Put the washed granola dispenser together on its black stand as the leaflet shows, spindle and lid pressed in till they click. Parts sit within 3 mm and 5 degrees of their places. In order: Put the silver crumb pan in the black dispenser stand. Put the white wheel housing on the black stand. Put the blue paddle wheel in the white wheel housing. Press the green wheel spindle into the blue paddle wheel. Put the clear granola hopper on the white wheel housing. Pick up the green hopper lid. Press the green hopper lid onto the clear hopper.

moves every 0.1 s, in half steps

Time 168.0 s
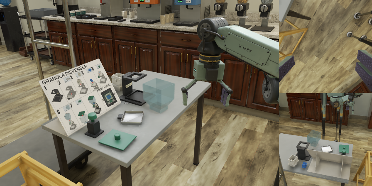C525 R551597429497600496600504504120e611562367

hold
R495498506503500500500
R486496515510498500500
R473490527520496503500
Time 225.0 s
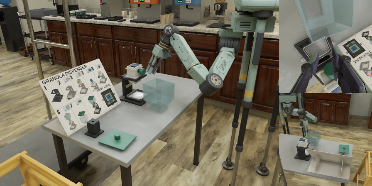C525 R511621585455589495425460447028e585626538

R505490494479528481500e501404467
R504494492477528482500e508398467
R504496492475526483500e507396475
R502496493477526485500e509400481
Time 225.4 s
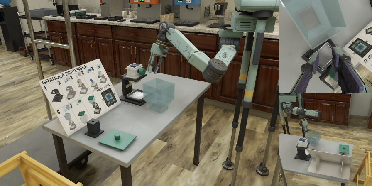C525 R512619584467593486411465473028e586605532

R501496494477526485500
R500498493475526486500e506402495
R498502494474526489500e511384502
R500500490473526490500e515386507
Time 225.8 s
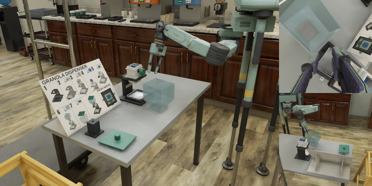C525 R512620582473593474404471496028e587584531

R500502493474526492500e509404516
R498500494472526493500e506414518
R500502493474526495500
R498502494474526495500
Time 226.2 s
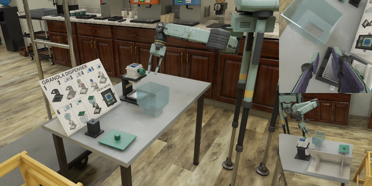C525 R512620580471588461405478520028e588567535

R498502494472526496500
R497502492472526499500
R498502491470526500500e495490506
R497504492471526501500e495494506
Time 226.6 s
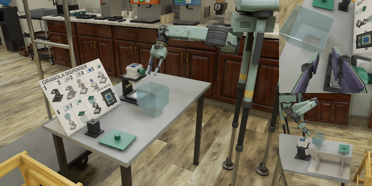C525 R511620579464579450410486542028e587564537

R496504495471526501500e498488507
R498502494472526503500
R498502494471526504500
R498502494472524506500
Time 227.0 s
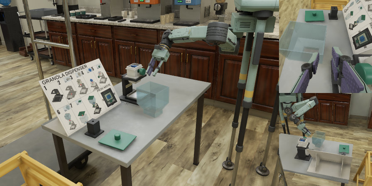C525 R511621578454568443419494558028e587561538

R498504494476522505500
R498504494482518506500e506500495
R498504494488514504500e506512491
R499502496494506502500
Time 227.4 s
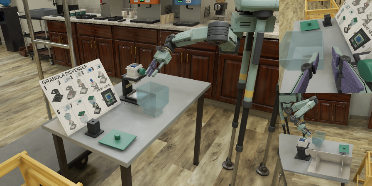C525 R510622576444558441428500569028e588560538

hold
hold
hold
R489500486
R477498469500498500500
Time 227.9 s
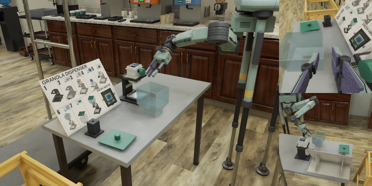C525 R510622576444557441428500569028e588560537

R464498452500496500500
R456502443498494501500e508522487
R458518447e500536487
R467536459500498500500
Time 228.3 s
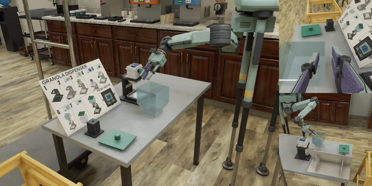C525 R502623565446557438425501566028e590564535

R475548469
R478552477
R485546483
R489534488
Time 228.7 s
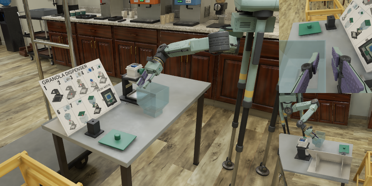C525 R497633559446557438425501566028e588571533

R496516495
hold
R500500500
R500500500500500500472
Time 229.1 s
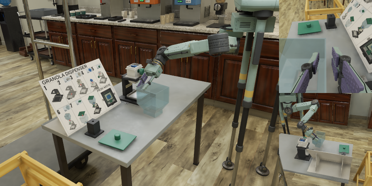C525 R497635558446557438425501566028e588572533

hold
hold
hold
hold
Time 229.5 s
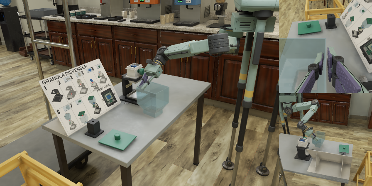C525 R497635558446557438425501566004e588572533

hold
hold
hold
R498498501
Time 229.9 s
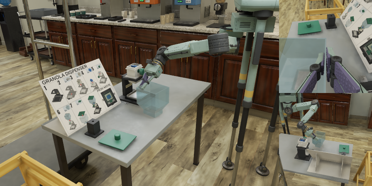C525 R497635558446557438425501566003e588572533

R498490501
R500480500
R502466499
R500458500
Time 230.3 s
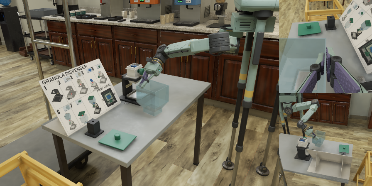C525 R496631558446557438425500566003e589570533

R500460500
R500468500
R500482500
hold
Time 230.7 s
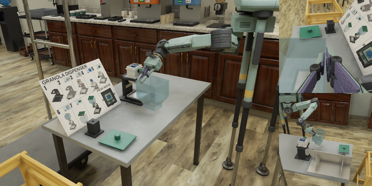C525 R496625559446557438425500566003e591567533

hold
R502484509
R503468520499506498500
R502448533499518498500e517496493
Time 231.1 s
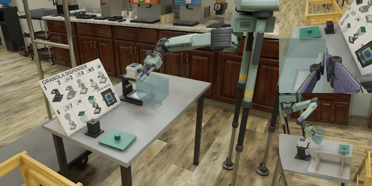C525 R497622560445557439426501567003e591566534

R503438538500528500500e533504483
R503434540500534500500e543494484
R501436542498538501500e546480488
R502434543498540501500
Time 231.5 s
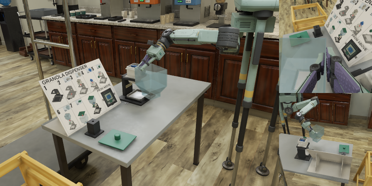C525 R497609569433557453443501583003e599564531

R502432543499540498500
R502432543499540498500
R502434543500538500500
R502438543500538500500
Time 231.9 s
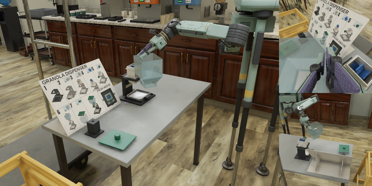C525 R497596578422557474469501595003e608562529

R500436544500540500500
R500438547498540501500
R502442546498540501500
R498448548499540498500
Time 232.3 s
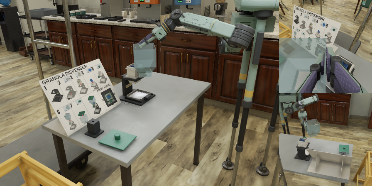C525 R498583588418557497497501600003e612563527

R497454550499538498500
R495464554500538500500
R493474555500540500500
R491486559498540501500
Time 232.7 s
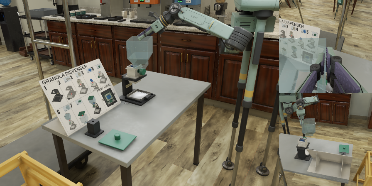C525 R496575599421558520525501597003e608567527

R488498561498538501500
R488508561500536500500
R485514561500534500500
R486516552498522501500
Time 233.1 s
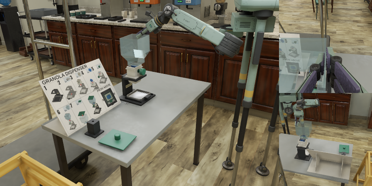C525 R493576612429558540550501587003e598573528

R490514540498512501500
R497506522
R500502507
hold
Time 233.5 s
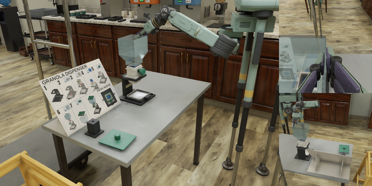C525 R492578617431558543554501584003e594574530

hold
R500504500501500502500
R500512500
R499516498500500503500
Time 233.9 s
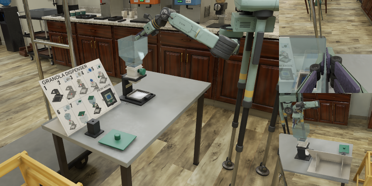C525 R492580617431558544554501584003e594575529

R500518497
R502516499
R500514500
R500508500
